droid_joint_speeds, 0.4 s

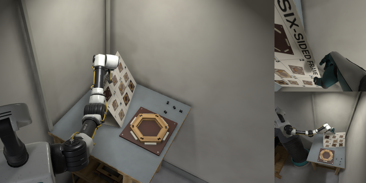R joints 62 23 52 28 -74 -95, 698 -472 271, 51 -52 -68, 48 83 -28, 28, tips 15 17 124, 15 77 125, 6 43 74, -10 40 66, -22 39 60. Torso joints 462. Base. Camera -589 -177 1390, 67 -26 -70, -29 -95 7

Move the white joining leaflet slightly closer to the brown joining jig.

[-0.05, 0.02, 0.01, 0.03, 0.04, -0.02, 0.71, 0.000, 0.000, 0.000, 0.000, 0.000, 0.000, 0.000, 0.000, 0.000, 0.000, 0.000, 0.000, 0.000, 0.000, 0.000, 0.000, 0.000, 0.000, 0.000]
